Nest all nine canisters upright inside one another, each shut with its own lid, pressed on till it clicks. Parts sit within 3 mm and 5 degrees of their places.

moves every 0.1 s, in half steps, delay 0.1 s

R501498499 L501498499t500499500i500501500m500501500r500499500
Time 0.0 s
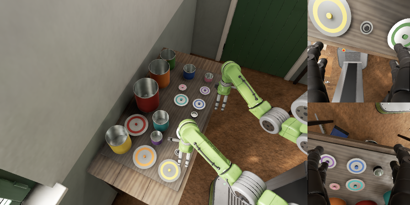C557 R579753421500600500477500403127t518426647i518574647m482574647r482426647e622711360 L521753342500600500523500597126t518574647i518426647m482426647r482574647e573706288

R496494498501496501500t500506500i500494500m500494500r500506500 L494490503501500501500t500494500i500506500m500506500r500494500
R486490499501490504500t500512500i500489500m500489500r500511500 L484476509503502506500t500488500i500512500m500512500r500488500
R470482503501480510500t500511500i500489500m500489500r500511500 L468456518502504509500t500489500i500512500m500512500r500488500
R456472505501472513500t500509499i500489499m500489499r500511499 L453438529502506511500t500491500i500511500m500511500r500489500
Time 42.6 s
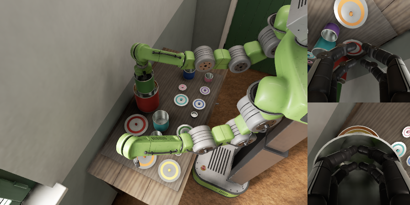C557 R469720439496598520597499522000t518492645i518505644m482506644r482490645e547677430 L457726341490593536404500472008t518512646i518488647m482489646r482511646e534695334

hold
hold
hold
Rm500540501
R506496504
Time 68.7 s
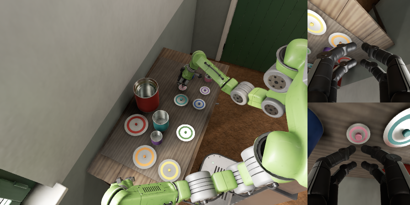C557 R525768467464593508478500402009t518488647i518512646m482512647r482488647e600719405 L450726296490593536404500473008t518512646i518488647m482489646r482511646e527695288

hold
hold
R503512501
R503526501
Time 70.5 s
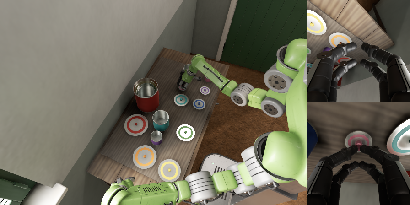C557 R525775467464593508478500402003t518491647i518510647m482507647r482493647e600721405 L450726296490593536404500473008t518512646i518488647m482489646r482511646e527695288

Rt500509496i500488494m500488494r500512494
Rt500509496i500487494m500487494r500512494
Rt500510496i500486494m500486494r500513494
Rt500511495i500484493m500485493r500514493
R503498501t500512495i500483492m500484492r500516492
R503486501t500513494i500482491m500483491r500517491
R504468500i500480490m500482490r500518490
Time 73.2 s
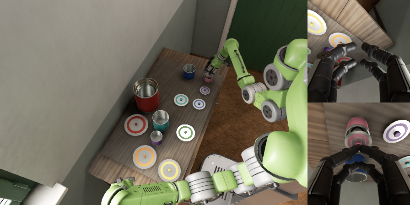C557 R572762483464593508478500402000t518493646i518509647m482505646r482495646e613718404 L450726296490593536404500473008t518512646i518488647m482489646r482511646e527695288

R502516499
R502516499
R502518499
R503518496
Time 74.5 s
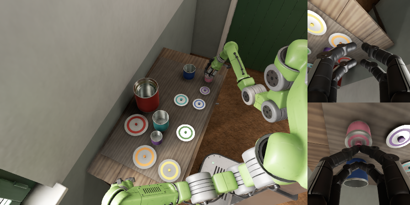C557 R572766483464593510478502403000t518494646i518509646m482505646r482495646e613719404 L450726296490593536404500473008t518512646i518488647m482489646r482511646e527695288

R503484501
R501468497498498501500
R490448485501494502500t500519489i500471483m500474484r500526484
R474436470501490502500t500513494i500480490m500483491r500518491
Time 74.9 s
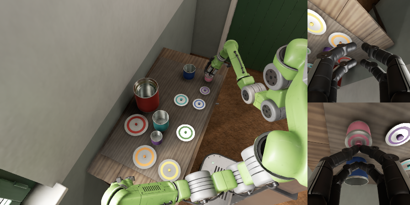C557 R572764483464593508478500402000t518494646i518509647m482505646r482495646e613718404 L450726297490593536404500474008t518512646i518488647m482489646r482511646e527695288

R456434452500484500500t500512495i500482491m500485492r500516492
R439438439498478501500t500514493i500478489m500481490r500520490
R429448428498474501500t500517491i500475486m500477487r500523487e488488488
R427456424498472501500t500519489i500471483m500474484r500526484e488494488
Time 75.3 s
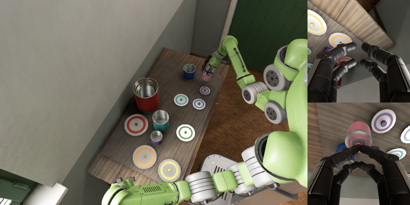C557 R564750474463593505489501401000t518494646i518509647m482505646r482495646e612713402 L450726296490593536404500473008t518512646i518488647m482489646r482511646e527695288

R430462421498472501500t500521488i500468481m500471482r500529481e487502491 Le498498501
R430466416498472501500t500524486i500465478m500468479r500532479e488496488
R431470414498474501500t500525485i500464476m500467477r500533477e488494488
R430472412498474501500
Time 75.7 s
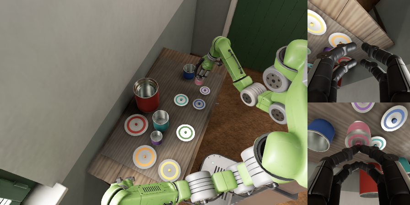C557 R549742458463593498508500400000t518494646i518509647m482505646r482495646e609713399 L450726296491593536404500473008t518512646i518488647m482489646r482511646e527695288

R432476411498474501500
R432478411498474501500
R432480411498476501500
R433480410498476501500
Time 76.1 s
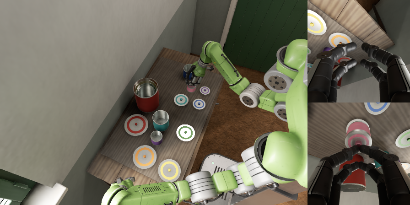C557 R534737440464593491526500403000t518494646i518509647m482505645r482495646e607711396 L450726296490593536404500473008t518512646i518488647m482489646r482511646e527695288

R435480409500476500500
R435482409500476500500
R435484409499476503500
R435484409499476503500
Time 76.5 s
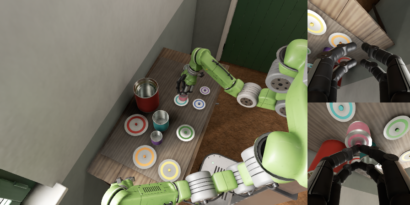C557 R520733421467593485542500409000t518494646i518509647m482505645r482495646e601708395 L450726296490593536404500473008t518512646i518488647m482489646r482511646e527695288

R435486409498474501500
R435488409498474501500
R436492411498476501500
R436494411499476503500
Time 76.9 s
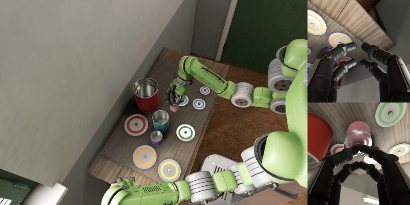C557 R507731404470593480555500417000t518494646i518509647m482505645r482495646e591705394 L450726296490593536404500473008t518512646i518488647m482489646r482511646e527695288

R435500409499474503500
R436508411498472501500
R441524416498472501500
R446540422499474503500
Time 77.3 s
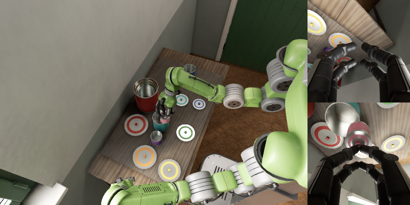C557 R492731382475593474571500430000t518494646i518509647m482505645r482495646e578703390 L450726296490593536404500473008t518512646i518488647m482489646r482511646e527695288

R457554436499478503500
R468558453499482503500
R483550475499490503500
R496538491499496503500
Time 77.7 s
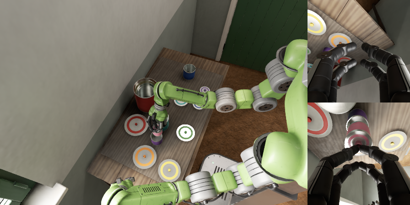C557 R482741368480593470582499443000t518494646i518509647m482505645r482495646e569704386 L450726296490593536404500473008t518512646i518488647m482489646r482511646e527695288

R503520501
Rt500519489i500471483m500474484r500526484
Rt500513493i500480490m500483491r500518491
Rt500512494i500482491m500485492r500516492
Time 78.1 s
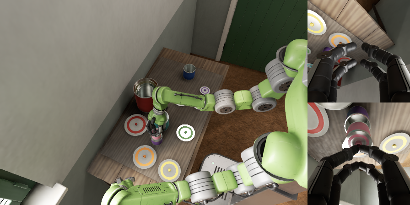C557 R481746367479593469583500444000t518494646i518509647m482505646r482495646e569707386 L450726296490593536404500473008t518512646i518488647m482489646r482511646e527695288

Re488520499
Re488520499
Re489514501
R503498501
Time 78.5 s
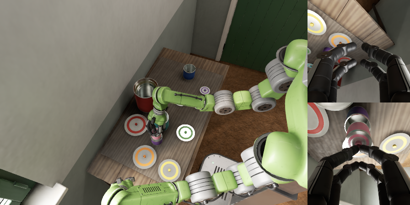C557 R481747367479593469583500444000t518494646i518509647m482505646r482495646e569708386 L450726296490593536404500473008t518512646i518488647m482489646r482511646e527695288

R504504503
R504512504
R505520506
R504526504
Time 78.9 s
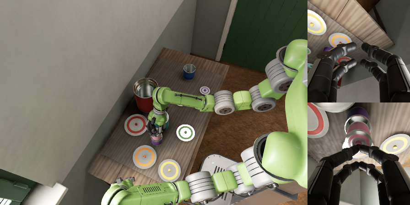C557 R481748367479593469583500444000t518494646i518509647m482505646r482495646e569709386 L450726296490593536404500473008t518512646i518488647m482489646r482511646e527695288

R504536503
R503548501
R503554501
R503550501
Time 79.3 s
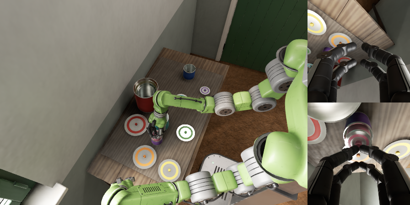C557 R481756368479593469583500444000t518494646i518509647m482505646r482495646e570712386 L450726296490593536404500473008t518512646i518488647m482489646r482511646e527695288

R503538501t500513494i500480490m500482491r500518491
R502524499t500512494i500482491m500484492r500516492
R502514499
R503510496
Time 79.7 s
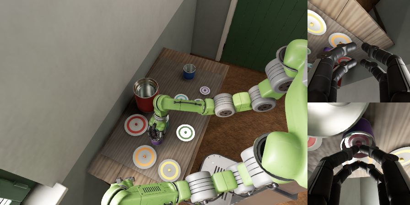C557 R481765368479593469583500444000t518494646i518509647m482505646r482495646e571715386 L450726296490593536404500473008t518512646i518488647m482489646r482511646e527695288

hold
R504506500t500513494i500480490m500482491r500518491
Rt501516492i500476487m500479488r500521488
Rt501518490i500473484m500475485r500525485
Rt500520489i500470482m500472483r500528483
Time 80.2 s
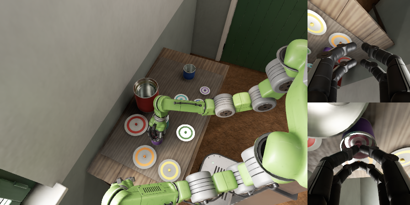C557 R481765367479593469583501444000t518494646i518509647m482505646r482495646e571716386 L450726296490593536404500473008t518512646i518488647m482489646r482511646e527695288

R504504500t500518490i500472484m500475485r500525485
R504502500t500509495i500484492m500487493r500513493 L503498501
R504500498t500498499i500498498m500502499r500499499
R502498499t500495500i500503500m500507501r500493501
R503496501t501494501i500504500
hold
R504490500t500498500r500498500
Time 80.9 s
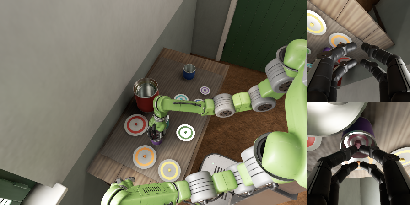C557 R481765367479593469583500444005t518489646i518510646m482510646r482490646e571715386 L450726296490593536404500473008t518512646i518488647m482489646r482511646e527695288

R504480500
R503476501t500501500
R501478502
R503484501
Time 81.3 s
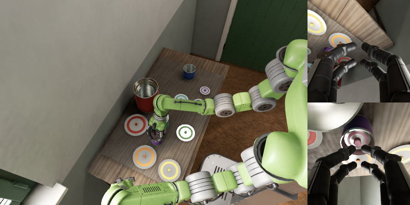C557 R481762367479593469583500444009t518488646i518512647m482512647r482488646e571715386 L450726296490593536404500473008t518512646i518488647m482489646r482511646e527695288

Re491506500
hold
hold
hold
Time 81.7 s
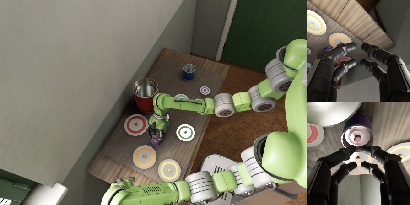C557 R481760367479593469583500444009t519488647i518512647m482512647r482488646e570715386 L450726296490593536404500473008t518512646i518488647m482489646r482511646e527695288

hold
hold
R504498503
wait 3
R515484508
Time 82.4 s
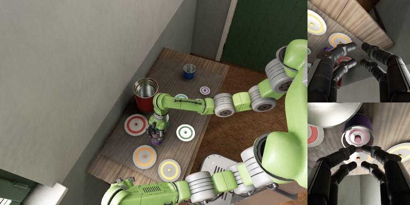C557 R481760367479593469583500444009t519488647i518512647m482512647r482488646e571715386 L450726296490593536404500473008t518512646i518488647m482489646r482511646e527695288

R528468520
R546450535
R560442549i500499500e537498515
R569446562e539502521
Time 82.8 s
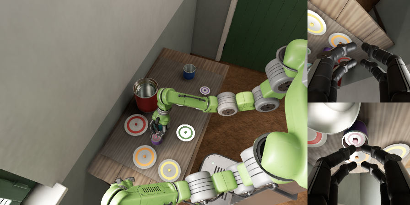C557 R487753372479593469583501444009t519488647i518512647m482512647r482488646e575714387 L450726296490593536404500473008t518512646i518488647m482489646r482511646e527695288

R573456571e545498523 Le497502499
R575474579
R575488584
R575500584
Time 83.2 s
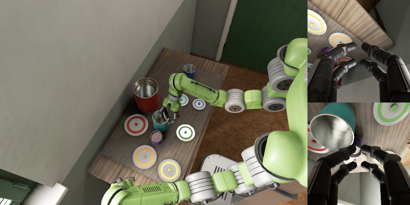C557 R500745385478593469583501444008t519488647i518512647m482512647r482488646e585714391 L450726296490593536404500474008t518512646i518488647m482489646r482511646e527695288

R575506584
R576512585
R576518585
R576520583
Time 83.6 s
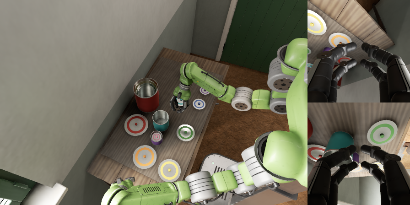C557 R517747404478593469583501444008t519488647i518512647m482512647r482488646e596715394 L450726296490593536404500473008t518512646i518488647m482489646r482511646e527695288

R576522581
R576522581
R576522581
R577522580
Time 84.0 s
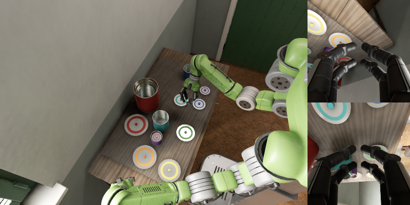C557 R532751421478593469583500444008t519488647i518512647m482512647r482488646e603716396 L450726296490593536404500473008t518512646i518488647m482489646r482511646e527695288

R577522580
R576524578
R576524578
R577530576
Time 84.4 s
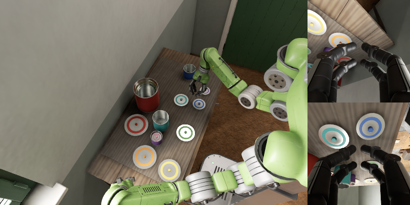C557 R548756437479592469583500444008t519488647i518512647m482512647r482488646e607716398 L450726296490593536404500473008t518512646i518488647m482489646r482511646e527695288

R574534573
R563542565
R550544551
R531540531
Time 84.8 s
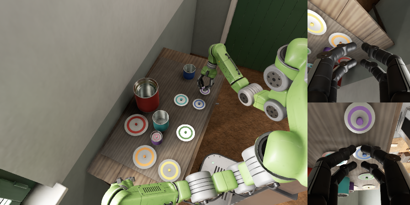C557 R562763451479592468583500444008t519488647i518512647m482512647r482488646e609718403 L450726296490593536404500473008t518512646i518488647m482489646r482511646e527695288

R516532514
R506518504
hold
hold
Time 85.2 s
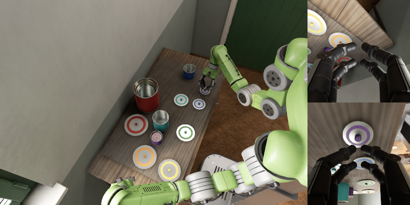C557 R565769455479593469583500444008t519488647i518512647m482512647r482488646e609722404 L450726296490593536404500473008t518512646i518488647m482489646r482511646e527695288

hold
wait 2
R499500498
hold
hold
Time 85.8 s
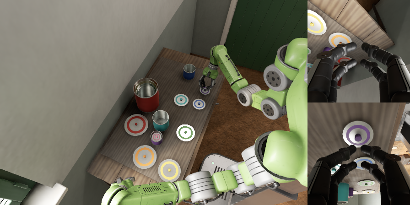C557 R564769454479593469583500444008t519488647i518512647m482512647r482488646e609723404 L450726296490593536404500473008t518512646i518488647m482489646r482511646e527695288

hold
R502510499
R502524499e500508500
R503528501e499506498
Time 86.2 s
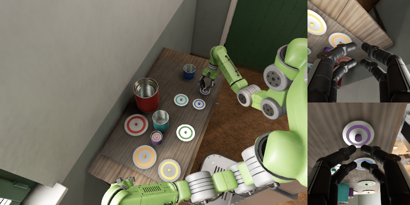C557 R564771454479593469583500444008t519488647i518512647m482512647r482488646e609723404 L450726296490593536404500473008t518512646i518488647m482489646r482511646e527695288

R503522501
R503514501
R502506499
hold
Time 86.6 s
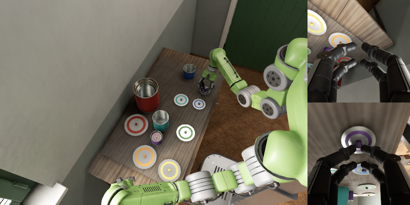C557 R564775454479593469583500444008t519488647i518512647m482512647r482488646e609724404 L450726296490593536404500473008t518512646i518488647m482489646r482511646e527695288

hold
R502500499t500505500i500495500m500495500r500505500
hold
R503500501t500506500i500495500m500495500
Rt500500499i500500499m500495500r500505500
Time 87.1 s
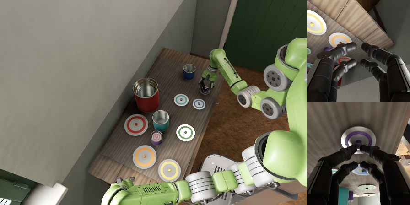C557 R564775454479593469583500444004t519491647i518510647m482509647r482491647e609725404 L450726296490593536404500473008t518512646i518488647m482489646r482511646e527695288

Rt500511495i500484493m500486494r500513494
Rt500520489i500471484m500474485r500526485
Rt500526485i500463476m500466476r500534476
R502502499
hold
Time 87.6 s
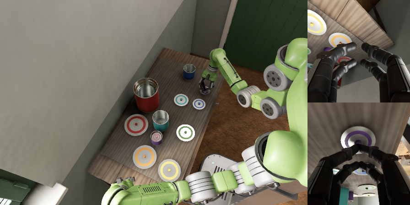C557 R564775454479593469583500444000t518493646i518509647m482505646r482495645e609725404 L450726296490593536404500473008t518512646i518488647m482489646r482511646e527695288

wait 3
R502494499
R502478499
R494458492t500523487i500466478m500470480r500529481
R480444478500502500500t500517491i500474485m500478487r500521488
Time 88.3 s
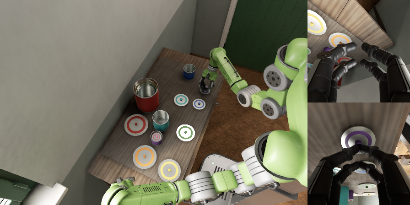C557 R564773454479593469583500444000t518494646i518509647m482505646r482495645e609724404 L450726296490593536404500473008t518512646i518488647m482489646r482511646e527695288

R463440460500504500500t500512494i500480490m500485492r500515492
R444440445500506500500t500513494i500478489m500483491r500517491
R432448435498508501500t500516492i500475486m500479488r500521488
R428456431498508501500t501518490i500472484m500476486r500524486
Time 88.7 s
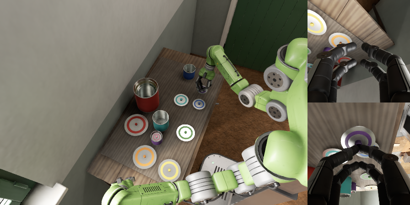C557 R555760445478593471581500441000t518494646i518509647m482505646r482495646e609718400 L450726296490593536404500473008t518512646i518488647m482489646r482511646e527695288

R425462430498508501500t501521488i500469481m500473483r500527483
R424464428498508501500t501523486i500466478m500470480r500530480
R426466427498510501500t500525485i500463475m500467477r500533478
R428466426498510501500
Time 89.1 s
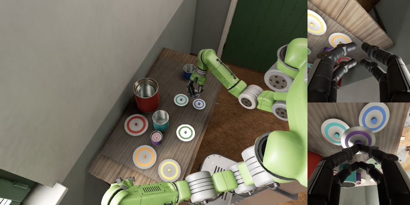C557 R539752431477593472577500437000t518494646i518509647m482505646r482495645e607715397 L450726296490593536404500473008t518512646i518488647m482489646r482511646e527695288

R428466426498510501500
R427466424499510503500r500532478
R429466424499510503500
R431468423498510501500
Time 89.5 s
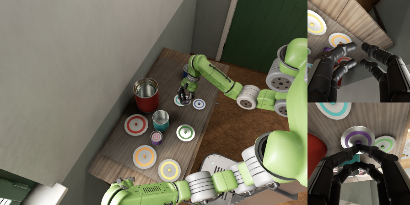C557 R525746417475593473573500432000t518494646i518509647m482505646r482495645e603713395 L450726296490593536404500473008t518512646i518488647m482489646r482511646e527695288

R432470422500510500500e466478490 Le498502501
R432476420501510502500
R432482420499510503500
R431490418499512503500
